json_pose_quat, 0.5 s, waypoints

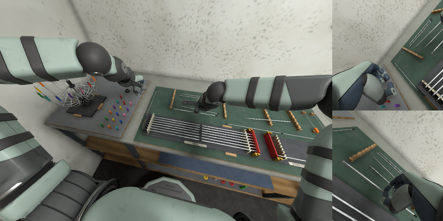R 510 -60 81, -11 13 -99, 98 -13 -13, 0, tips 15 32 90, 16 44 92, 6 37 60, -9 34 53. L 474 211 204, 0 0 -100, -100 0 0, 2, tips 14 -29 91, 15 -51 92, 5 -37 62, -8 -34 55. Base. Head 12 52. Camera 127 18 557, 60 13 -79, 21 -98 0
{"right": {"position": [0.510, -0.060, 0.081], "rotation": [0.085, -0.753, -0.653, 0.000], "gripper": 0.000, "thumb": [0.015, 0.032, 0.090], "index": [0.016, 0.044, 0.092], "middle": [0.006, 0.037, 0.060], "ring": [-0.009, 0.034, 0.053]}, "left": {"position": [0.474, 0.211, 0.204], "rotation": [0.002, 0.707, -0.707, 0.001], "gripper": 0.002, "thumb": [0.014, -0.029, 0.091], "index": [0.015, -0.051, 0.092], "middle": [0.005, -0.037, 0.062], "ring": [-0.008, -0.034, 0.055]}, "base": [0.000, 0.000, 0.000], "head": [0.210, 0.905]}

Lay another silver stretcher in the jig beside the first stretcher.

{"right": {"position": [0.483, -0.166, 0.083], "rotation": [0.086, -0.752, -0.653, 0.001], "thumb": [0.015, 0.034, 0.089], "index": [0.016, 0.043, 0.091]}, "left": {"position": [0.474, 0.210, 0.204], "rotation": [0.001, 0.707, -0.707, 0.000]}}
